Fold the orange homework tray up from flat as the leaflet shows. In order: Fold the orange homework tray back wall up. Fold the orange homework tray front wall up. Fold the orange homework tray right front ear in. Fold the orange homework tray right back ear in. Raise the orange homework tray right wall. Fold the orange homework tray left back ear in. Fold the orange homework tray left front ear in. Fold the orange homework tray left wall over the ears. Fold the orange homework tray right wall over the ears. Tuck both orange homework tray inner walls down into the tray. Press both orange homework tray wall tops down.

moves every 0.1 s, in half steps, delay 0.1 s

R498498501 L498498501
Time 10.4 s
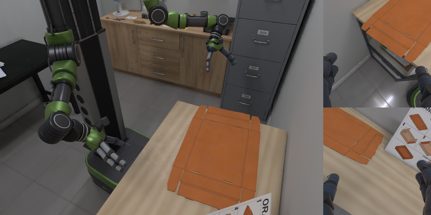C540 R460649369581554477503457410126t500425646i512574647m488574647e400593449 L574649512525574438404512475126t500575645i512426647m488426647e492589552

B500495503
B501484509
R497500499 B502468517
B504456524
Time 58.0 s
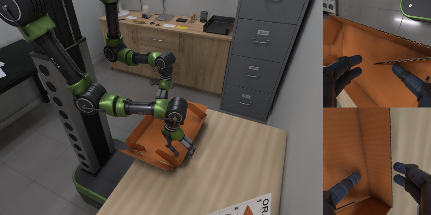C540 R514688399538590480580457457055t500463645i512535646m488535646e423628424 L494677467479577439526564572050t500534646i512467647m488467647e431634537

Rt500477500 L548488578504464499500
L528496566506454500500
L519500559506450500500
L516506556506450500500
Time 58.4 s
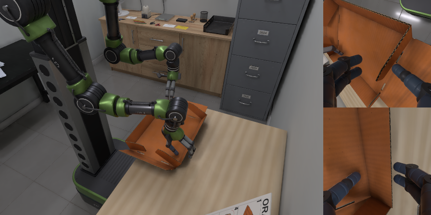C540 R514688399537591480580458457055t500463646i512535646m488535646e424628424 L505674480489577437515564576050t500534646i512467647m488467647e430634534

L509514556506450500500
L497530557509450501500
L482544559513450501500
L471556563516450502500
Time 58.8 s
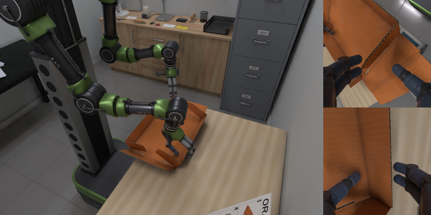C540 R514688399538591480580458457055t500463646i512535646m488535646e424628424 L507676489506579439493561579050t500534646i512467647m488467647e424633535

L467566563517452504500
R492522501499502498500 L473584547512460504500
L488596524507472502500
R493522505499488498500 L524578495504484500500
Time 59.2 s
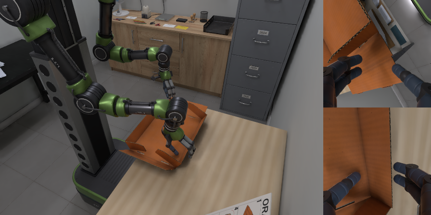C540 R514688399538590480580457457055t500463646i512535646m488535646e424628424 L503687499519584449471554579050t500534646i512467647m488467647e415631537

R493522509499472498500 L551540476
R494524511499460498500 L548478475497502499500
R492524512499456498500 L522430485493512498500
R492524512499454498500 L495402487490518496500
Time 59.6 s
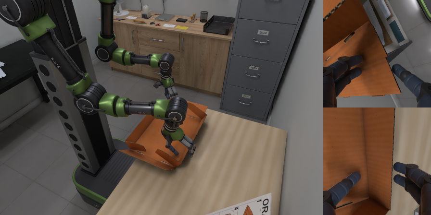C540 R514688400540590484584457466055t500463646i512535646m488535646e423628424 L508695497522585452466553577050t500534646i512467647m488467647e420632536

R492524512499454498500 L479396480487518494500t500499499
R492524512501456497500 L477402464484512493500
R494524511501456497500 L480410450482502492500t500498499
R494524511501456497500 L493422434479484491500t500497499
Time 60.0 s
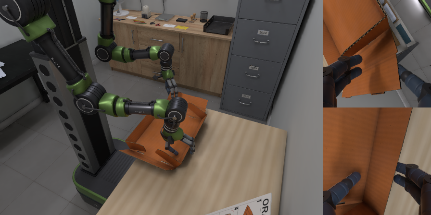C540 R514688402542591494590458487055t500463646i512536646m488535646e423628424 L507680494520581444473559576052t500536646i512467647m488467647e418632537

R494524511501456497500 L505436421479470491500t500496499
R494526511500456496500t500477500i500499500 L518454411480458493500t500495499
R496526510500454496500 L527468410483454494500
R496526510500452496500t500478500 L528482429484452502500t500496500
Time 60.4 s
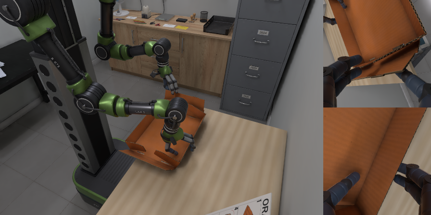C540 R515688404542591505590458508057t500462645i512537647m488535646e424628423 L507669483532573440468568566051t500536645i512467647m488467647e418631540

R496526510501454497500t500496501i500497500m500498500 L525494454482454514500t500496500
R494528507501466497500t500507499i500494499m500494499 L522502474480456521500
R495526504500482496500t500513498i500490499m500490499 L518506484478460526500
R499524503t500513498i500489498 L516508487478460526500
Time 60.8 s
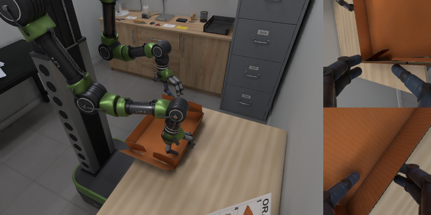C540 R514688405539591514586458529055t500463645i512537647m488534646e424628423 L511666474544569443450572549049t500533645i512467647m488467647e423632541

Rt500507500i500489499 L517506489476460527500t500499501
Ri500490499m500497500 L515508490478460526500t500500501
Rt500497502i500492500 L513508490476460527500t500502501
Rt500495502i500494500m500500501 L512510491479462528500
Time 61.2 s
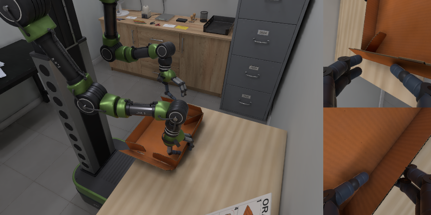C540 R515690405540590515585457531035t500478642i512533646m488526646e424628423 L514667473546570445431567527046t500530645i512467647m488467647e425633538

Ri500495500m500501501 L512512491478462530500t500504501
Rt500494503m500502501 L512514493478462530500
Ri500496500 L513516495478462532500t500505501
Rt500493503 L511516496480462532500t500506501
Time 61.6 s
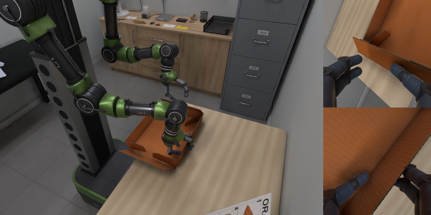C540 R515690406541590515584457531035t500477643i512532647m488526646e423628424 L516669472546571447418557504046t500531645i512467647m488467647e428634536

Rm500501500 L511518496480464532500
L511518496480464532500t500507501
Rt500492502m500501500 L511518496480464532500
R494510502502500499500 L509518496480462532500t500506500
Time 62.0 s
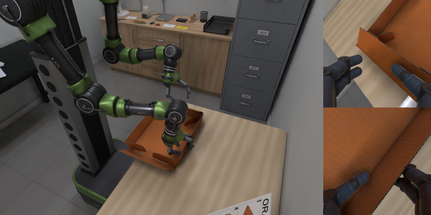C540 R515690405541590515584457531035t500477643i512533647m488527647e423628423 L518671471544573448411540481048t500532646i512467647m488467647e430634534

Ri500497500 L507520497481462533500t500506500
L505520496483462533500
L503522497484464534500t500507501
Ri500497499 L503522497485464534500
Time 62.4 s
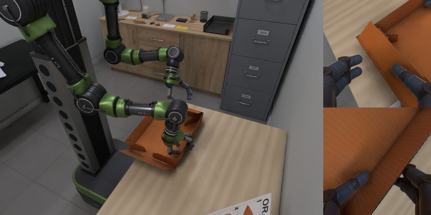C540 R515690405541590515585456531036t500477643i512532647m488528647e423628423 L520673471541576450411521459049t500533645i512467647m488467647e431634533

L504522499484464536500
Rm500501500 L502522499486464536500
L501522497486464536500t500503501i500501500m500501500
L497522499486464536500t500496499i500503499m500503499
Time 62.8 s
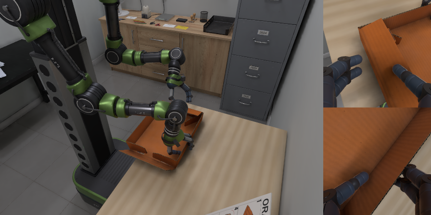C540 R515690405541590515585456531036t500477643i512532647m488528647e423628423 L520676471535580450419499442051t500535645i512467647m488467647e432634532

L496522500488464535500t500491499i500507499m500507499
L491520499488464535500t500485497i500511498m500511498
L489522500491462536500t500484497i500512498m500512498
L487524501492462535500t500501501i500498501m500498501
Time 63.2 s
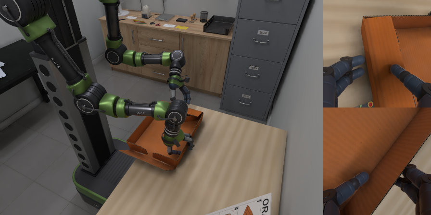C540 R515690405541590515585456531036t500477643i512533647m488528647e423628423 L519679470527582450433479428040t500530644i512473646m488473646e432634532

L487530501497462531500t500504502i500497501m500497501
L489536500508472516500t500506503i500495502m500495502
L490538496520484501500t500505503
L492534497521494494500
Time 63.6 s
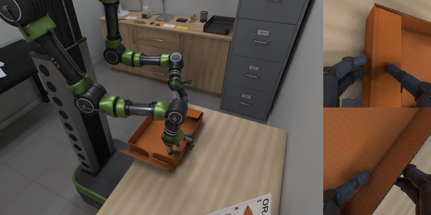C540 R515690405541590515585457531036t500477643i512532647m488528647e423628423 L518681470522585453453467418035t500526644i512474646m488474646e430634532

L492534497t500504503
hold
L496534500510500498500
Lt500497502
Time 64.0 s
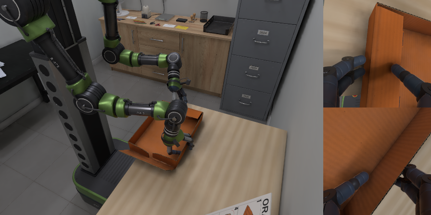C540 R515690406541590515584456531036t500477643i512532647m488528647e424628423 L517681470526587458455472415043t500533646i512473647m488473647e429634533

Lt500494501
Lt500492501
R496502501502500499500 Lt500490500
R497472499503506490500t500489502i500501500m500503500 Lt500491499
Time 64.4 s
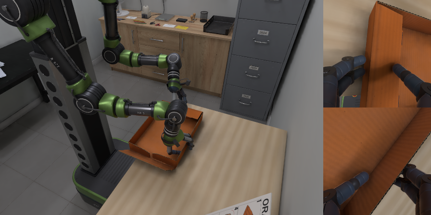C540 R514690406541590515584456531035t500478643i512531647m488528647e423628423 L517684470525587458455472415044t500534647i512473647m488473647e429634533

R497436497506512483500t500485502i500506500m500507500 Lt500493499
R486406497509516473500t500485502i500508501m500510500 Lt500493499
R467396503510518470500t500496501i500502500m500503500 Lt500494498
R431422515507512476500t500496500i500503500m500504500
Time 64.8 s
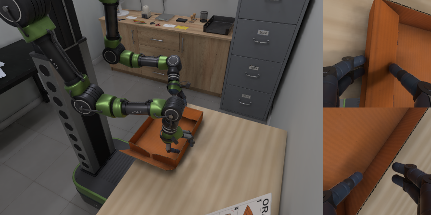C540 R514683405548586515583450526052t500465645i512535647m488534647e419630424 L517685470526588460455475414038t500528647i512473647m488472647e429634534

R394452527505506481500t500499500i500501500m500501500 Lm500501499
R371474534505502485500 Lm500502499
R362482537505500485500t500501500i500499500 Lm500503499
R360482538505500485500t500501500i500499500 Lt500497498
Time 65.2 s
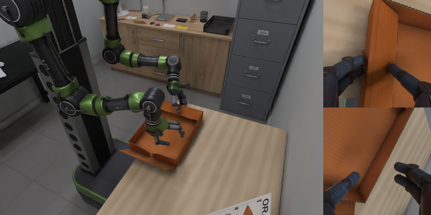C540 R501673408559580515577439519058t500462646i512537647m488537647e401634428 L517685470526588461455475414038t500527646i512473647m488471647e429634534

R360484538503498486500
R362486531504500488500t500505499i500497499m500496499 Lt500497499
R361490523503500490500t500503500i500498500m500497500 Lm500504499
R360496506t500507499i500494499m500494499 Lt500497500
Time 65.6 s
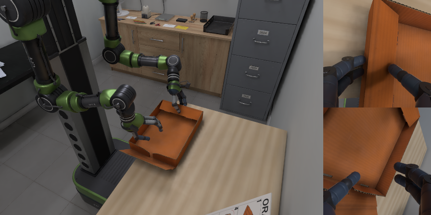C540 R479670414565574517572433518055t500463645i512536647m488536647e377634437 L517685470526588461455475414038t500527645i512473647m488471647e429634534

R361504486500500500500t500501500i500499500m500499500
R375524457496500512500 Lm500504500
R400542432494500522500 Lm500505500
R438558413492500529500 Lt500498500
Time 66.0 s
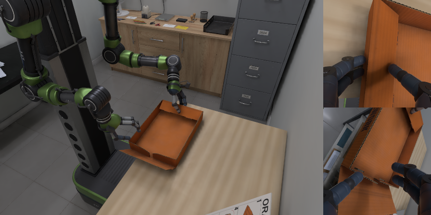C540 R458670413566574517571432518048t500467645i512533646m488533646e360628450 L517685470526588461455475414038t500527645i512473647m488472647e429634534

R475558404492500524500 Lm500505499
R519530424497498510500
R550494452503500490500
R560458494503502481500 Lm500505499
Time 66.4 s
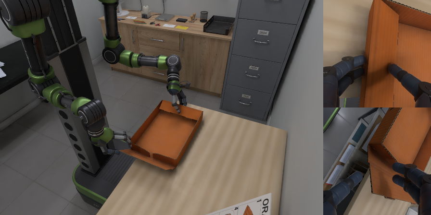C540 R450679399556581515579442520049t500467645i512533646m488533646e368630451 L517685470526588461455475414038t500528645i512473647m488473647e429634534

R556438523503508481500
R560438538502520484500
R569448539502530484500
R580462533502540484500
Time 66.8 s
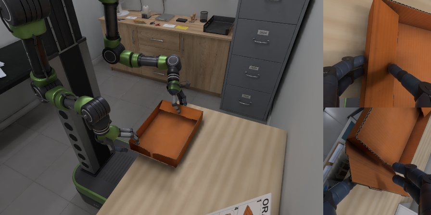C540 R460671400564576514574434516050t500466645i512533646m488533646e370632447 L517685470526588461455475414038t500528645i512473647m488473647e429634534

R579472527503542486500
R559482518503532490500 Lt500498500
R534492510
hold
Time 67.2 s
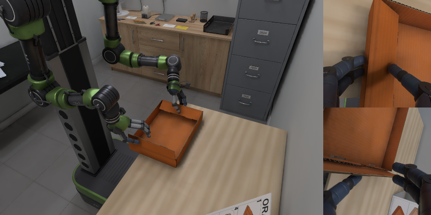C540 R472666404571571500571429500050t500465645i512533646m488533646e370632442 L517685470526588461455475414038t500528645i512473647m488473647e429634534

Rt500501501 Lm500505498
hold
Lm500506498
R502500499506506498500
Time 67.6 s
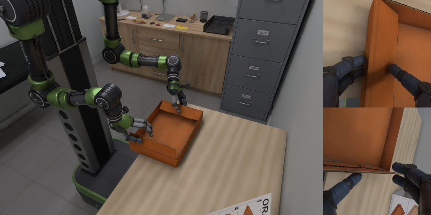C540 R474665405571570499570429498051t500465646i512533646m488533646e371632441 L517685470526588461455475414038t500528645i512473647m488473646e429634534

R506502498514518499500
R510504494525530499500
R513506495532536498500 Lm500506499
R515506494533538498500t500502499 Lt500499500
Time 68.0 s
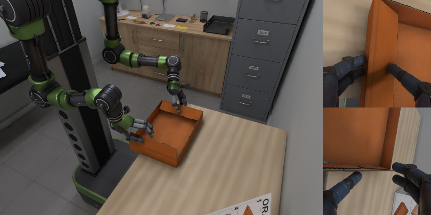C540 R475666404572570497569429488051t500465646i512533646m488533646e372633441 L517685470526588461455475414038t500528645i512473647m488473646e429634534

R515508494533540498500
R515506494533540498500
R515508494534540499500
R515508494536540499500t500499500 Lm500507499
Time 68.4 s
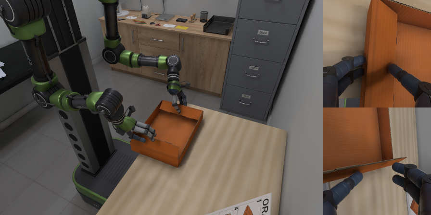C540 R477667402571570494563432462048t500467645i512533646m488533646e375633440 L517685470526588461455476414038t500528645i512473647m488472646e429634534

R513510495536538499500 Li500501499
R513512495537538500500t500497501
R511514496537538500500 Lm500508499
R510516494538538502500t500496501
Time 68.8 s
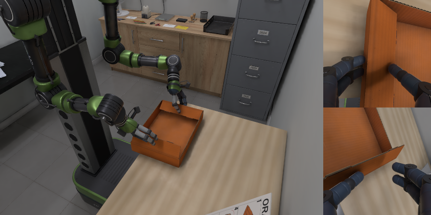C540 R479668401570571493552442437047t500469645i512533646m488533646e378634440 L517685470526588461455476414038t500528646i512472647m488472647e429634534

R510516494538538502500t500495501
R510518494538538502500 Lt500500499
R510518494538538502500t500494501 Lt500500499m500508498
R509518494538536502500 Lt500499500m500509498
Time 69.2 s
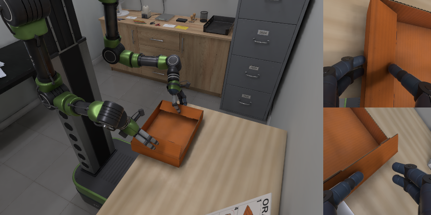C540 R480670400567574493538458418048t500468645i512533646m488533646e380634439 L517685470526588461455476414038t500528645i512473646m488472647e429634534

R507518495538536502500t500494501 Lt500499500
R505518496536536505500 Lt500498500i500502500m500505499
R505520496537536507500 Lt500495499i500504499
R504520499537536507500t500494501
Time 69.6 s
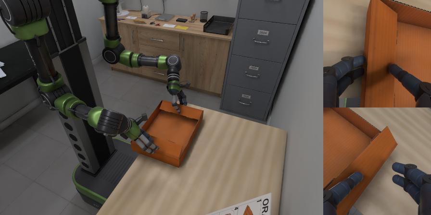C540 R481672399565576496521477405049t500467645i512533646m488533646e382634438 L517685470526588461455476414039t500528645i512473646m488472647e429634534

R504520499537536507500
R502520499538536509500 Lm500506499
R502520499536536509500
R503520501536536509500t500501500i500499500m500499500
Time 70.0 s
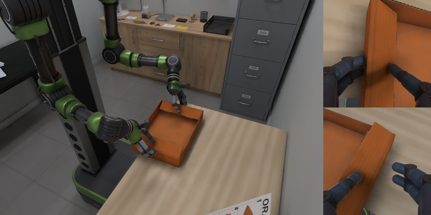C540 R482675399561579500503497400050t500466645i512533646m488533646e383634438 L517685470526588461455476414038t500528645i512473646m488471647e429634534

R499520503536536509500t500507499i500496500m500496500
R498520505537536511500t500513498i500492499m500492499
R494520507535536512500t500519495i500486497m500486497
R493522509536538514500t500512497i500491498m500491498
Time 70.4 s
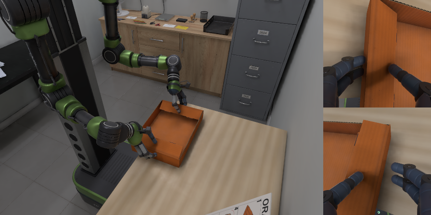C540 R482677399557582505483517403043t500470645i512530646m488530646e384634438 L517685470526588461455476414038t500528645i512473646m488472647e429634534

R489524511534538515500t500493502i500504501m500504501 L498506501504500499500
R492528512523534515500t500488504i500506502m500506502 L498500501496500501500
R494536513505524517500t500486505i500505502 L500490504482502509500
R498538512484514519500m500501501 L500478506468502517500
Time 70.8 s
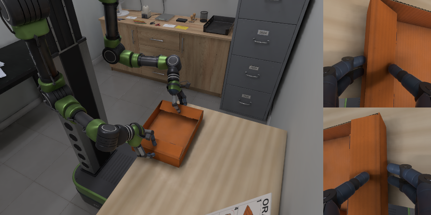C540 R481680400552585509463533413034t500476644i512526646m488526646e383634439 L517685470526589462455476414038t500528645i512473646m488472647e429634534

R500538511468506521500t500495502 L504468509459500521500
R499530509466502518500t500499501 L503468507462500517500m500507499
R498518505475500512500t500501501 L502480506475500512500t500497500i500503500
Rt500503500 L498496501494500502500
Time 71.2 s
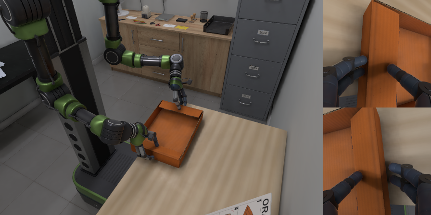C540 R481686402544590497455519413044t500466647i512528646m488528647e380634440 L517681471517582445458456421034t500525644i512475646m488472647e431634532

Rt500504500 L496512495516500492500t500499500i500501500m500505499
Rt500504500 L494522491532500483500t500501500i500499500m500504499
Rt500504499 L493528492541500479500i500500501m500503500
Rt500505499 L493530494543500479500m500502500
